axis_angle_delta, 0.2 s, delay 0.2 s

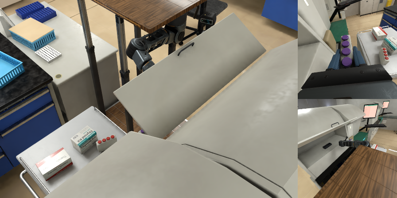R 712 -629 273, -1 -92 -38, -100 2 -1, 36. Camera 1389 -1281 1492, -49 48 -73, 70 71 -1

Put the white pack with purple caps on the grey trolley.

position: -7.8 -6.5 -1.8; rotation: 1.00 -0.09 -0.03 1.6; gripper: 0.1
